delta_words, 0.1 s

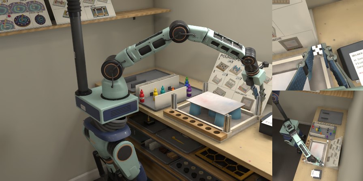R 624 644 1474, 39 87 30, 62 -1 -78, 23. Base. Camera 1647, -1 37 93, 100 4 0

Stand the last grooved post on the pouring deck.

R down 6 tipaway 0 close 12 B500500500
